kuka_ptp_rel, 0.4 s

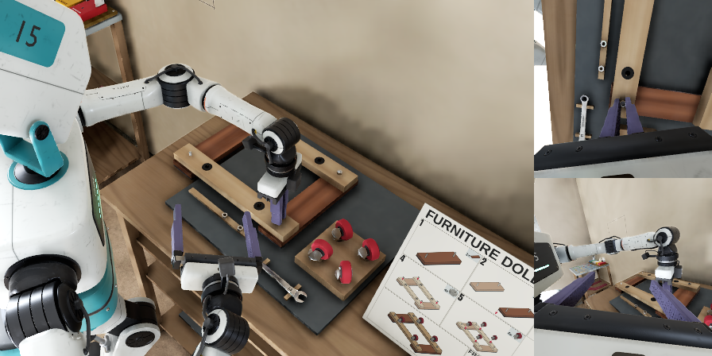R joints 11 57 -8 133 -55 47 -33, 353 -68 255, 15 99 -7, 94 -16 -29, 128. L joints 89 12 -86 71 -92 93 -166, 528 35 72, 0 -1 -100, 71 70 0, 12. Torso joints 296. Base. Camera 247 -741 1076, 21 65 -73, 95 -30 1

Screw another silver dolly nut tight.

L: PTP_REL {A1 0.00, A2 -0.12, A3 0.01, A4 -0.18, A5 -0.06, A6 0.01, A7 1.79}
L: GRIP(27.1)
